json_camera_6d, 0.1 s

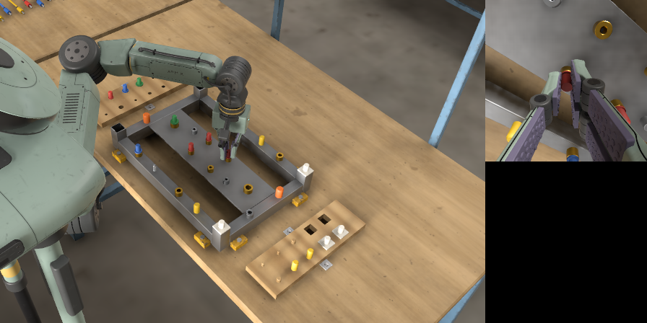R -35 -28 1483, -6 67 74, -97 -20 11, 9. Base. Camera 1146, 6 -68 -73
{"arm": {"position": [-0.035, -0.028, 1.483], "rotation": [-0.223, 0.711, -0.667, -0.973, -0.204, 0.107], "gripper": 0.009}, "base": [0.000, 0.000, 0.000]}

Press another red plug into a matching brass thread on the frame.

{"arm": {"position": [-0.036, -0.019, 1.493], "rotation": [-0.222, 0.706, -0.673, -0.973, -0.207, 0.104], "gripper": 0.000}, "base": [0.000, 0.000, 0.000]}
